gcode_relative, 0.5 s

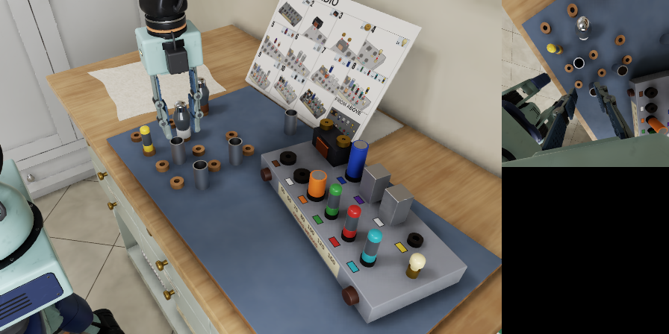R 383 72 154, 0 -1 -100, 98 -21 1, 41. Base. Camera 117 -523 600, 44 61 -66, 81 -59 0

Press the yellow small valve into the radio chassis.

G91 G1 X-27.8 Y102.2 Z-13.5
